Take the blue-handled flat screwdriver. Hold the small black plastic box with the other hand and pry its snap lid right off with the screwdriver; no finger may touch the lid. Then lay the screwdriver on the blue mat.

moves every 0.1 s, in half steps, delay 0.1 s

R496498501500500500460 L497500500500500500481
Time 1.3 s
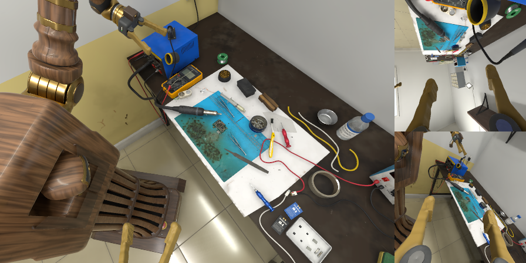C563 R469610250507531595596474502100e416538172 L459607393581546463539507592100e431528367

R504498502
R515498505498504501500 L500500500503504500500
R539500508497508505500 L507500499508508501500
R564502513495512507500 L516500497516514500500
R590502517494516511500 L524500495523520499500
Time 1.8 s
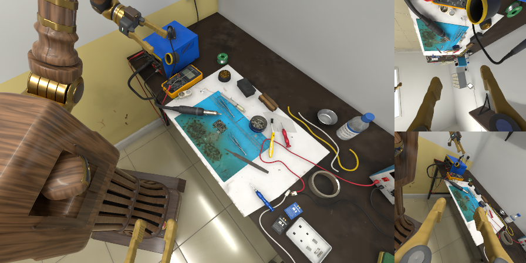C563 R474610251509532594597476499060e418538174 L460607393579548462542504591081e432528366

R609502521493520514500 L535502491528526499500
R620502525492524515500 L540502491531530499500
R627502527492526515500 L543504492534532499500
R629502525491526514500 L543504492534532499500e546512449
R629500525491526514500 L543502492537534500500
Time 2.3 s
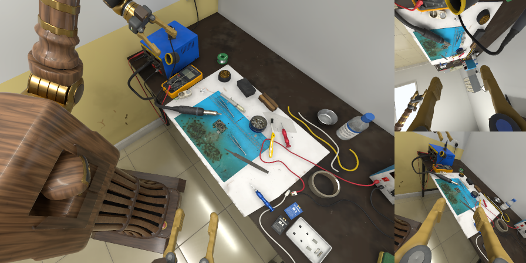C563 R499611256519539590598486486060e430540187 L469608391571556457559485579081e436527360

R629502525492526515500 L543502492537534500500
R629502525492526515500 L545502490537534500500
R629502525492526515500 L545504490536532498500
R627502524491526514500 L543504492536532498500
R619502523491524514500 L543502492536532498500
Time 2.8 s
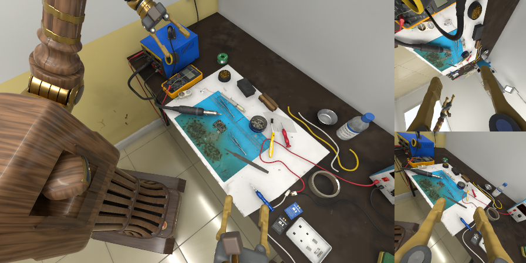C563 R523612260528547584596495471060e439545200 L478609389562566457574468559081e441528353

R608504523491524514500 L543502492535534501500e543522449
R582506524494518511500 L543502492535534501500e545526448
R552510523497512505500 L543504492535534501500
R524510519 L543504492536532498500
L543502492536532498500
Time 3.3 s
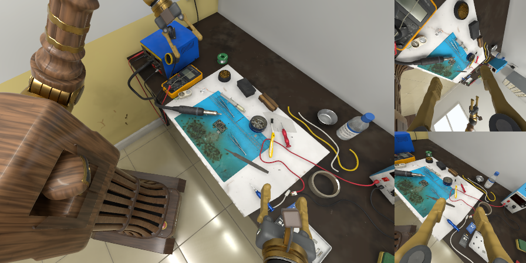C563 R543614265533553578592501461060e449558215 L487610387552577462585457530081e446530345

L543502492536532498500
R494498500 L544502493537532500500
L544502493537534500500e537534454
L544502493537534500500e537536454
L544502493537534500500e537538457
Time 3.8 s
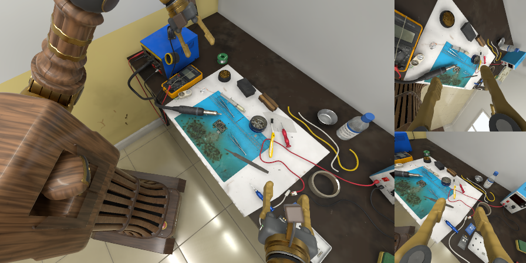C563 R544614266534553578591500460060e450560217 L498610386543586473588454494081e451534335

L544502493536532498500e534536460
L543502494536532498500
L544502493536532498500
L544502493537532500500
L546502495537532500500
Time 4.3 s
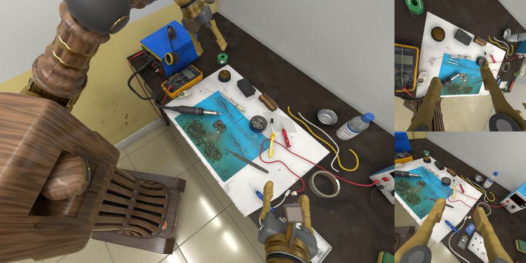C563 R544614266534553578591500460060e450560216 L507611384539591484584458466081e454537328

L544500493537534500500
L546500495534534499500
L544500493534534499500e529546469
L546502495536532498500
L544502493537532500500
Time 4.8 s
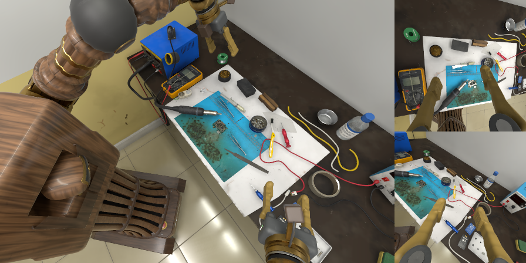C563 R544614266534553578591500460060e450560216 L518612383537593500571472435081e457543320

L543500494537532500500
L537500494537534500500
L536500495536534498500
L533502495533532498500
L533502495530528498500
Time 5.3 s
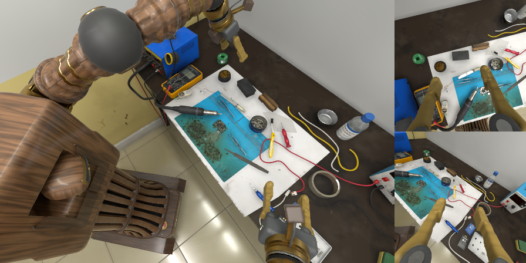C563 R544614266534553578591500460060e450560216 L526612382538591513555489417081e458546315

L531508499523520499500
L531514499e531548502
L521516500
L511512501
L501504502
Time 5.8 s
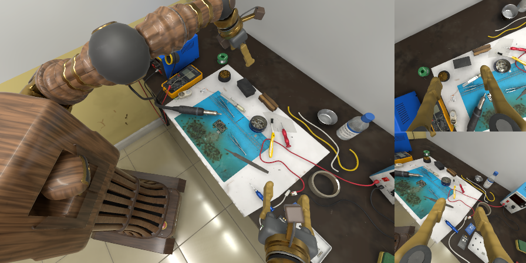C563 R544615266534553578591500460060e450560216 L533615381540589520545500411081e461551312

hold
hold
hold
hold
R490498498
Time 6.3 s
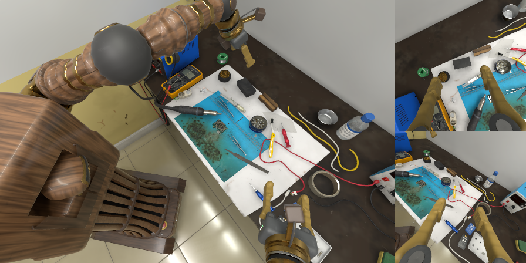C563 R544614266534553578591500460060e450560216 L533615381541589520545500411081e461551313

R490496498 L493496501
hold
R489496499 L493496501
hold
R490498498
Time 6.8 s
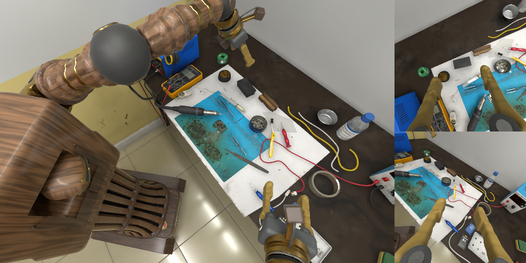C563 R544614266534553578591500460060e449560216 L532615381541589520545500411081e461550312

hold
hold
R492502499 L496502501
R492510499e516560510 L496510501e515536508
R492524499e516574510 L496524501e515550508
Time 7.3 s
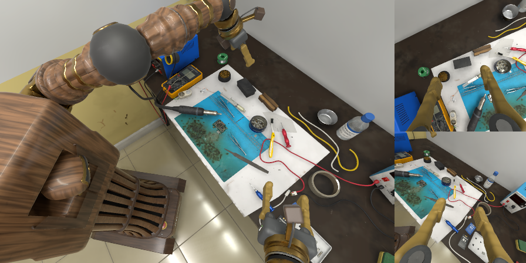C563 R544614266534553578591500460060e449560216 L532615381541589520545500411081e461550312

R492540499e518590508 L496542501e515566508
R492554499e520600504 L497554500e517574507
R493562498e520606501 L497562500e517578507
R493560498e518604503 L497560500e517576507
R493552498e518600503 L496552501e515572508
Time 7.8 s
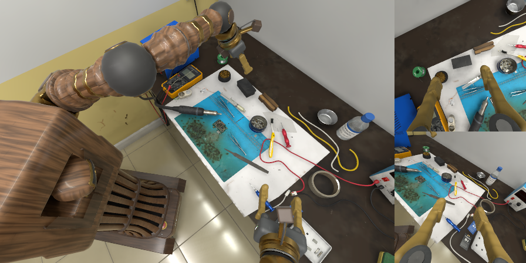C563 R544626266534553578591500460060e450570217 L533626381541589520545500411081e461561313

R490546498e517594504 L494546500e514570507
R490546498e517596504 L494546500e514570507
R492550499e517598504 L496550498e514574507
R492550499e517600504 L497552500e515574508
R492552499e517600504 L497552500e515576508
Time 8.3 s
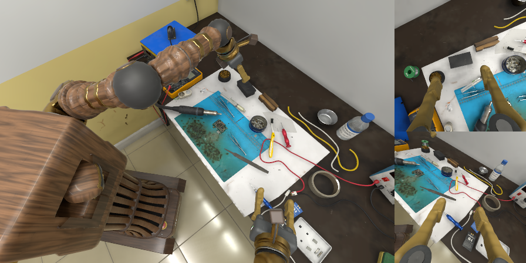C563 R544635266534553578591500460060e450579217 L532636381541589520545500411081e461569312

R492548499e517598504 L497550500e514576507
R493552498e517600504 L496552501e514576507
R493550498e517598504 L497550500e514574507
R493550498e515596502 L496550501e514574507
R492544499e515594502 L497544500e514572507
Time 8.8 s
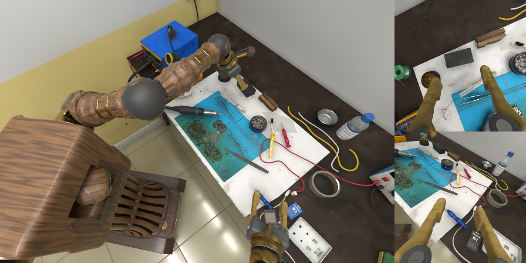C563 R544647266534553578591500460060e450592217 L532648381541589520545500411081e461582313

R492536499e514590504 L496536501e511568506
R492522499 L497522500e511554506
hold
R492500499
hold
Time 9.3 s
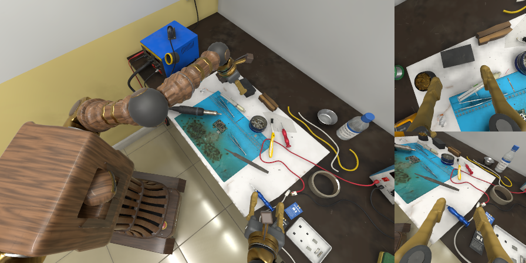C563 R544652266534553578591500460060e450598217 L532652381541589520545500411081e461589313

hold
R496514501500500500503 L500516503
R500526506500500500505 L502530506
R504542510 L507550508
R503550513 L511558509
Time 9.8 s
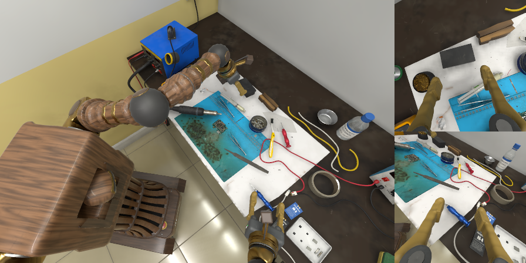C563 R545654267534553578592500460065e450600217 L533655382541589520545500411081e461589313

R502550511 L511558509
R498544510500502500496 L511550509
R495536507 L509536508
R493530504 L507524505
R491518502 L503514503e521538508
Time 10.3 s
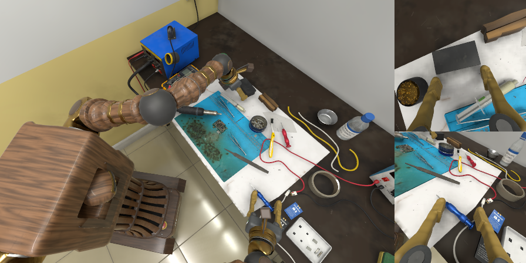C563 R546664269534554577591501459061e453608219 L536666384541589520545500411081e465594316

R490510501502500499500
hold
R487498498502500499460
R489498496500500500460
R490500498500500500462
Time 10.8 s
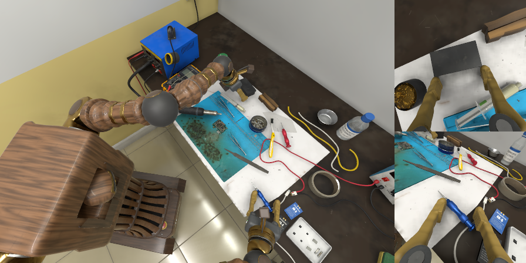C563 R547666269534553578591500460042e454610219 L536667384541589520545500411081e466596316

R490500498
hold
hold
R489498499500502500480
hold
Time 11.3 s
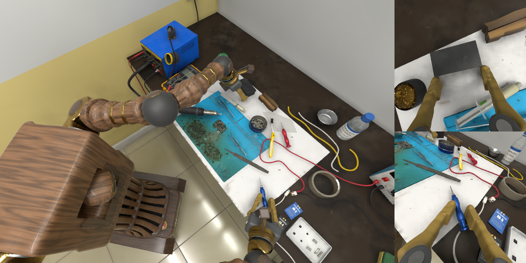C563 R547666269534553578592501460017e454611219 L536667384541589520545500411081e466596316

hold
hold
hold
hold
L498498501
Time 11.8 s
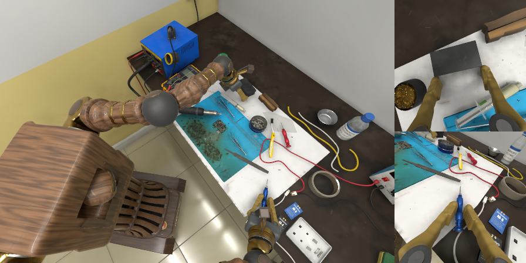C563 R547666269534553577591501459013e454610219 L536667384541589520545500411081e466596316

L500500503
L503500503
L503500503
L503500503
L503500503
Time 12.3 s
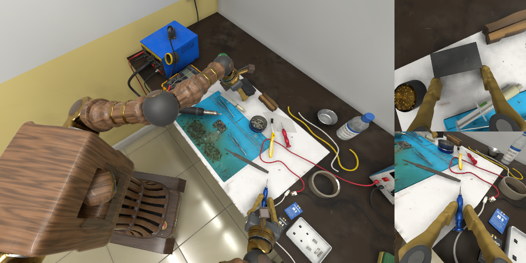C563 R547666269534553577591501459013e454610219 L537667384540589520545500411081e466596317

hold
L500500503
hold
hold
hold
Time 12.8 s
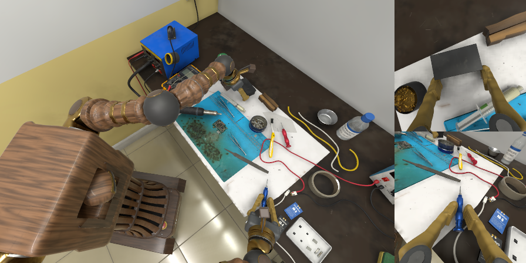C563 R547666269534553577591501459013e454610219 L538667384540589520545500411081e466597318

L497500500500502500496
hold
hold
L496500501500500500506
hold
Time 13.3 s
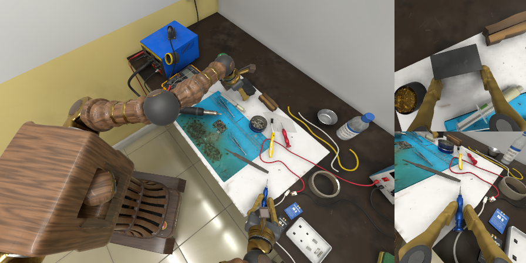C563 R547666269534553577591501459013e454610219 L538667384541589520544500410080e466596318

hold
L496500501500500500510
hold
hold
hold
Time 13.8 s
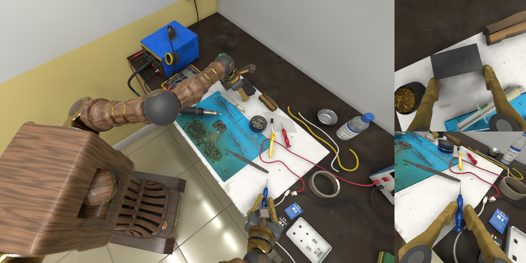C563 R547666269534553577591501459013e454610219 L538667385540589520545500410090e466597318

hold
L497498500500500500492
hold
hold
hold
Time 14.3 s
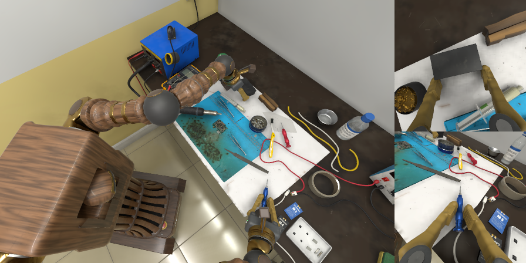C563 R547666269534553577591501459013e454610219 L538667384540589520545500410082e466597318

hold
hold
hold
L498500501
hold
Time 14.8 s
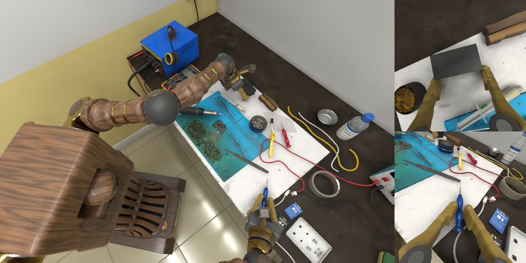C563 R547666269534553577591501459013e454610219 L538667384540589520545500410082e466597318

L498500501502500499494
L498500501502500499495
R490498498
L497500503500500500505
hold
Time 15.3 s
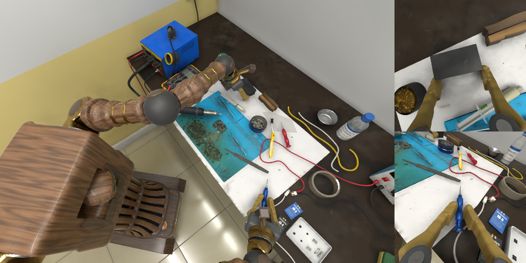C563 R547666269534553577591501459013e454610219 L538667384541589520544500410080e466596318

hold
hold
hold
hold
L496488501
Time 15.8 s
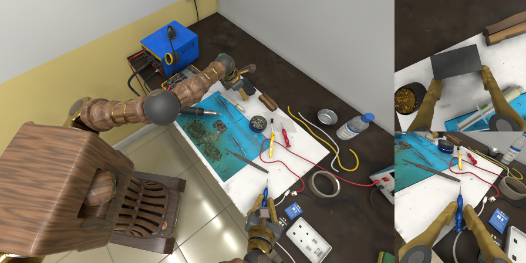C563 R547666269534553577591501459013e454611219 L538667385540589520544500410080e466597318

L494474500500498500500
L495452494497496500500
L490434485494494502500
L481430466488490508500
L471436448482486513500e495500483
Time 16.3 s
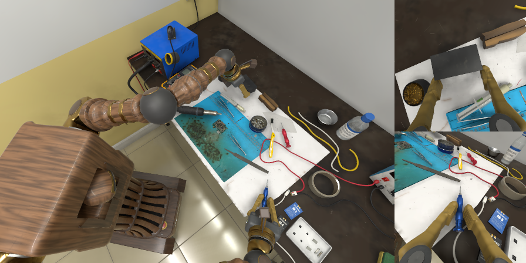C563 R547666269534553577591501459013e454610219 L537658383539590519547498412080e464592317

L463452431476480518500
L460468424472476522500
L456478416469474525500
L452482412466472525500
L451484407466472525500e499508487
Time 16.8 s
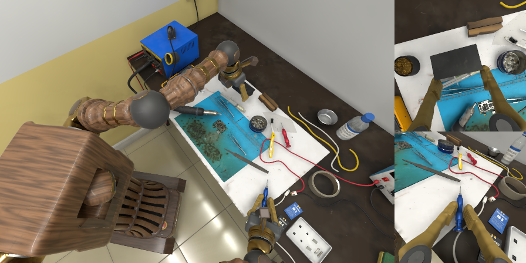C563 R547666269534553577591501459013e454610219 L530651367523597506562490422080e461589311

L451486405466472525500e499510487
L451486405467472526500e499510487
L451486405467472526500e499506490
L451486405466472525500e498498494
R487496498 L451484405466472525500e491486502
